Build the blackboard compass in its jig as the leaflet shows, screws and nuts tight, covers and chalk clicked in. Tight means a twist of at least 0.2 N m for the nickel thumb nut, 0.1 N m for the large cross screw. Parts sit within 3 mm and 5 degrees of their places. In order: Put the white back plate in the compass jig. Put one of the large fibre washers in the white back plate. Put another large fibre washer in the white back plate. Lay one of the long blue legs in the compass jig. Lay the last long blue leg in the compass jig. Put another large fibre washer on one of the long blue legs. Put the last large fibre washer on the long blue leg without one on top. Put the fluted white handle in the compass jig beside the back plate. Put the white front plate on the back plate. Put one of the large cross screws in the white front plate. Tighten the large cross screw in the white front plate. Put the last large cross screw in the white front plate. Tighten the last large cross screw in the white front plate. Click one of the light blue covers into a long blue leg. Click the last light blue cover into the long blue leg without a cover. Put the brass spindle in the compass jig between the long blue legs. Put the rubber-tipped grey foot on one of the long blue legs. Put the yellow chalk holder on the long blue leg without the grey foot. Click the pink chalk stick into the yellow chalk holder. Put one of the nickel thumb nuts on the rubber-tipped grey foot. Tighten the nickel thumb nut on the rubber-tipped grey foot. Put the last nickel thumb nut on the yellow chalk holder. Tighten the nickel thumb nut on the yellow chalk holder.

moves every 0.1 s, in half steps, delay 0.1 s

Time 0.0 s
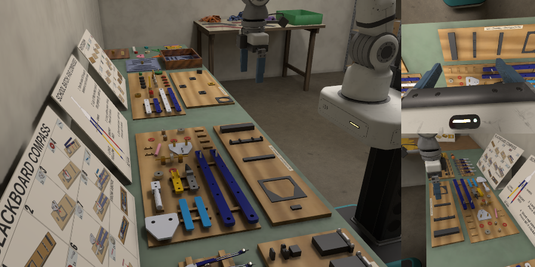C526 R536577498501600500525500403110e610466517

hold
B500500504
B500500514
B500500531
R502500499 B500500549
B501501566
R500500497 B501501580
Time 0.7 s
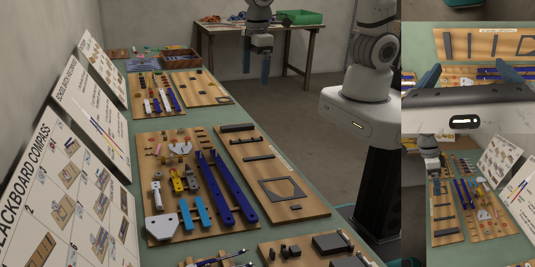C526 R539577489501600500533500406110e611466514

B501502592
R502500499 B501503602
B501504605
B500505605
R501498502 B501506601
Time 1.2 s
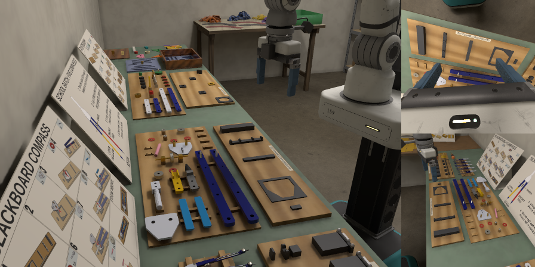C526 R553577461500600500558500418110e615466506

B501508592
B500508579
B501510564
B502511544
R497502500 B503511528
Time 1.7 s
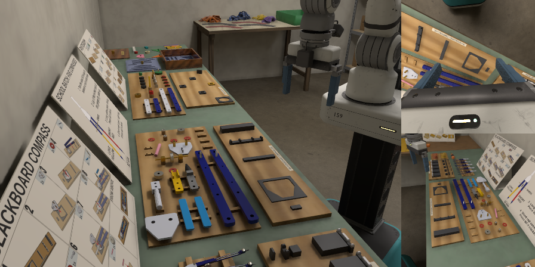C526 R565577446500600501570500429110e619466500

B509512522
B520512522
B532512522
B541510520
B546509523
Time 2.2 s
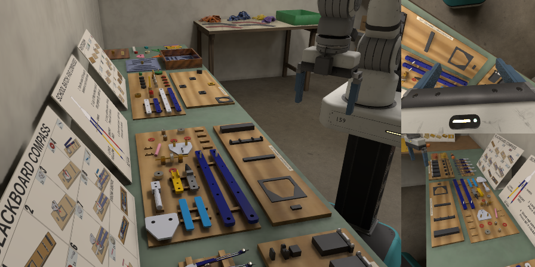C526 R567577429500600501577500437110e616466488

R499500498 B546508525
B541508524
B534509519
R500498503 B524510511
B512510499
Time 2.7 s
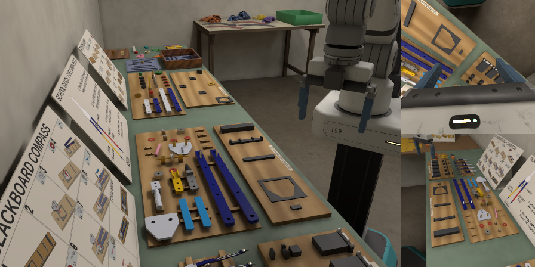C526 R565577408500600501583500445110e608466472

R501498504
hold
hold
hold
hold
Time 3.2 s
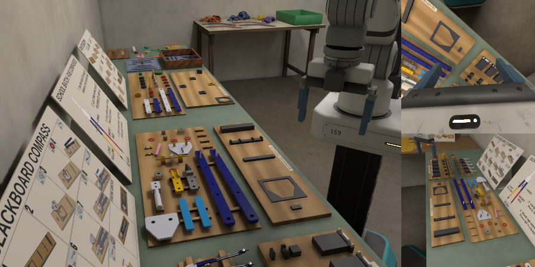C526 R564577407500600501583500444110e607466471

hold
hold
hold
R489504509500508500460 B500500500
R479508521500518500460
R463514537500530500460
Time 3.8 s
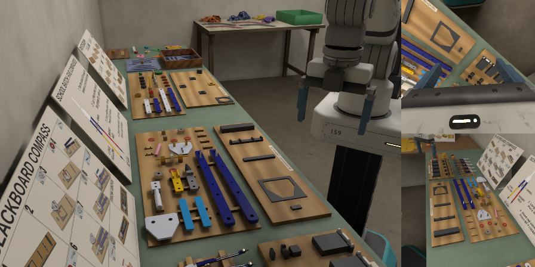C526 R563578409500600501581500441107e606466472

R450520549500540500460
R439526558500548500462
R435528562500552500500
R431526564501554502500
R431526564501556502500
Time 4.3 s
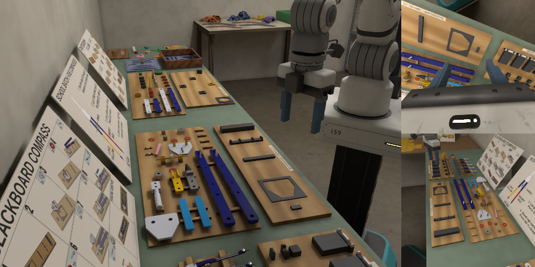C526 R547584424501600500547500412057e600467473

R431528564501556502500
R431528564501554502500
R431528564500554503500
R431526564500554503500
R433526566500554500500
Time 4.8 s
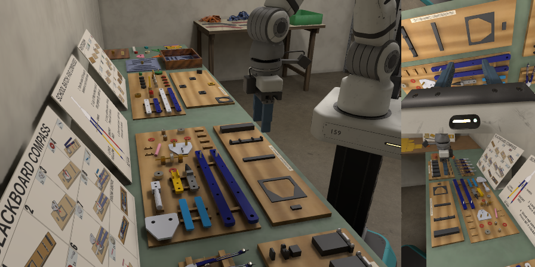C526 R531591439500600500504500400055e589470475

R431526564500554500500
R431528564501556502500
R431528564501554502500
R431528564501554502500
R433528566500554500500
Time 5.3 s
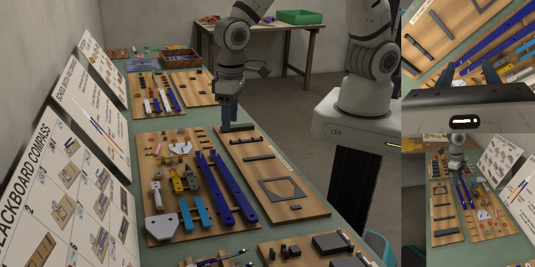C526 R511599458501600500452500412055e575475478

R433526566500554500500
R431526564501554502500
R431526564501554502500
R433528563500554503500
R433530563500556503500
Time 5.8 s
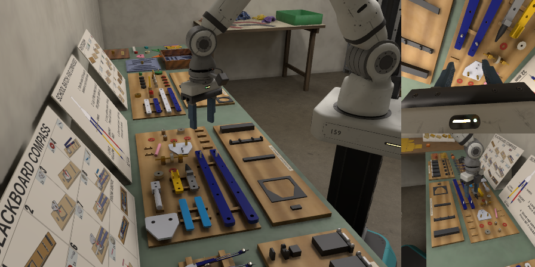C526 R495605473501600500419501442055e561483484

R435534562500554500500
R445544553500544500500
R460554540501532502500
R479550521501516502500
R492538507
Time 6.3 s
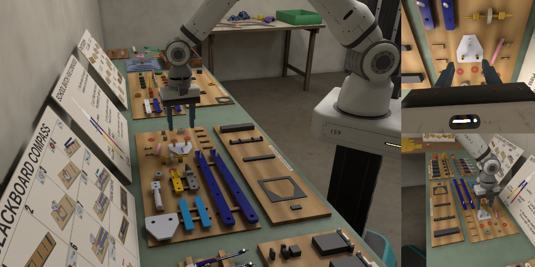C526 R482617486500600500403500478055e548494490

R498520501
hold
hold
R502500499500502500500
hold
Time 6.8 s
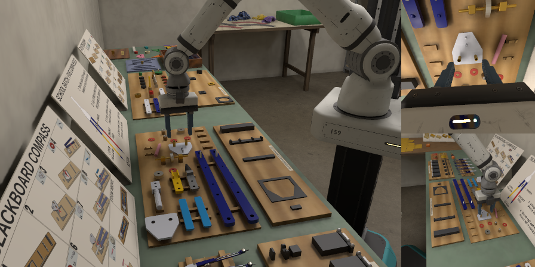C526 R481620487500600500402500478055e547496490

hold
R502506499
R500516497
R500526497
R500532497
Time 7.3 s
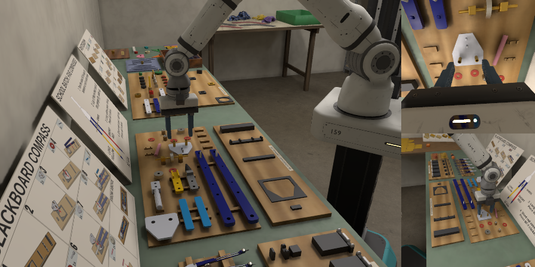C526 R481623486500600500402500479055e546497489

R500530497
R502522499
R500510500
hold
R500500500
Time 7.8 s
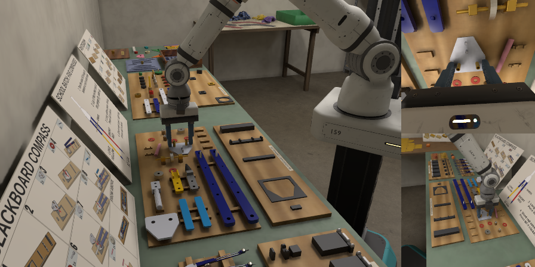C526 R481628486500600500402500479055e544500489

hold
R500500500499500498460
R500500500499500498460
R500500500500500500460
R500500500501500502460
R500498500500500500490
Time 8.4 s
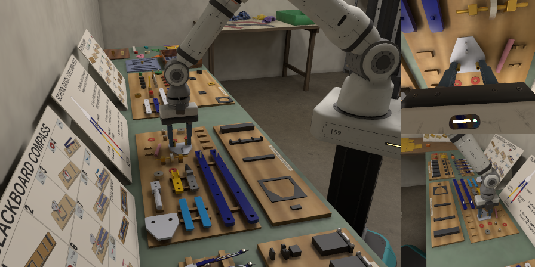C526 R481628486500600500402500479045e543500489

R500486500500500500490
R502470499500500500490
R508448493
R517436486
R539444466
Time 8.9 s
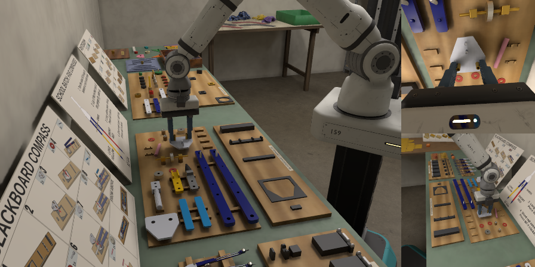C526 R483619485500600500402500479045e549494489

R564462445
R580482434
R583494431
R583500431
R582500429
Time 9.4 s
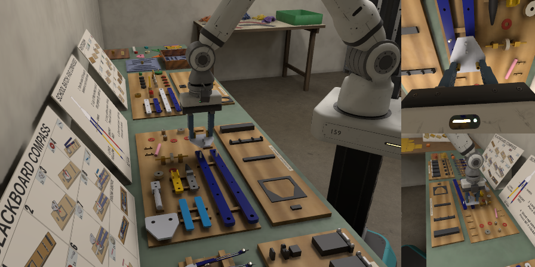C526 R502614468500600500402500479045e561484480

R583500428
R583498428
R585498430
R583500431499500498500
R582500429
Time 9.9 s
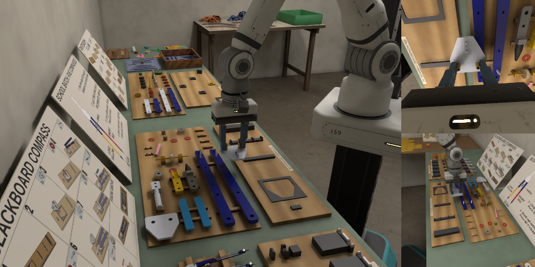C526 R524614450500600500402500479045e572478471

R582500429
R583502428
R582508432
R564526445
R545544461
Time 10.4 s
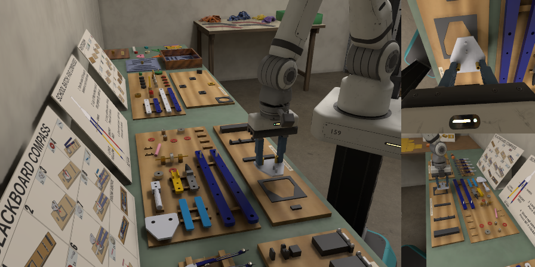C526 R544616433500600501402500479045e581477461

R523546480
R508536493
R500520500
hold
R500500500
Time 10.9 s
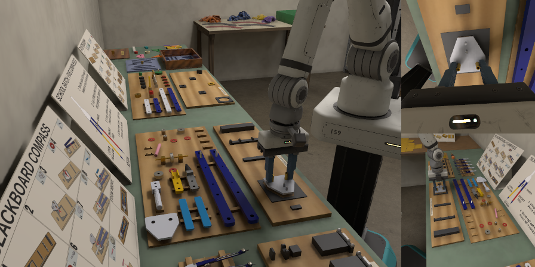C526 R547624430501600500402501479045e577481456

hold
hold
R501504502
R500510503
R500510503
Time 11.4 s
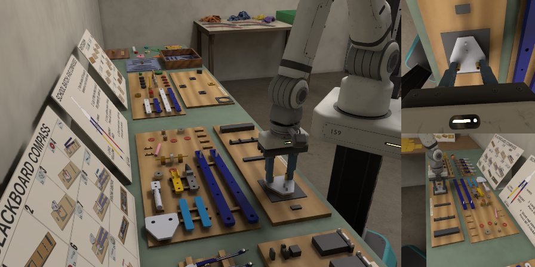C526 R547625430501600500402501479045e577481455

R500508500
R500506500
R500508500
hold
hold
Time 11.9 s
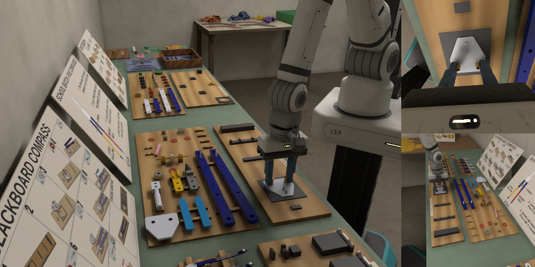C526 R547627431501600500402501479045e576482454

R500504500500500500515
R500502500500500500508
hold
hold
R501498502
R501486502
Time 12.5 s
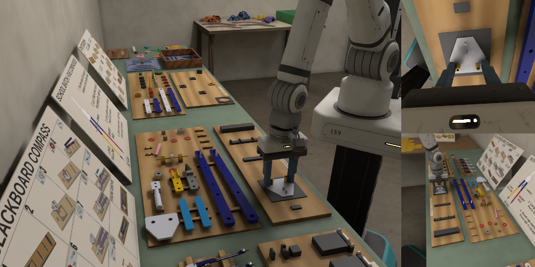C526 R547627431501600500402501479053e575483454

R498472501
R483454504500502500500
R462444511500506500500
R433456521500512500500
R409478529500516500500
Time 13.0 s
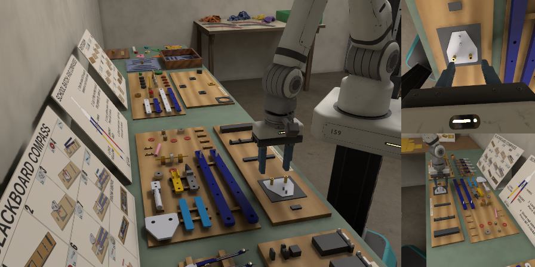C526 R540616433500600500401500483053e578478461

R396494532502516499500
R393500532500516500500
R393500532500518500500
R394500533501518502500
R396500532501516502500
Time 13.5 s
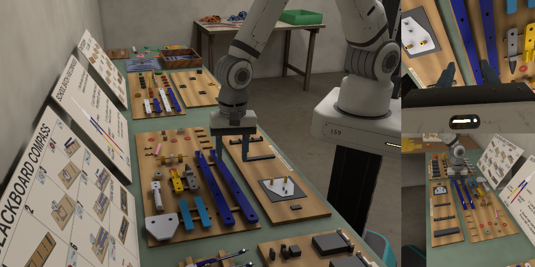C526 R512616441501600500400501499053e565485466

R396500532501516502500
R393500532500518500500
R396502532500518500500
R406504529501516502500
R420510524500512503500
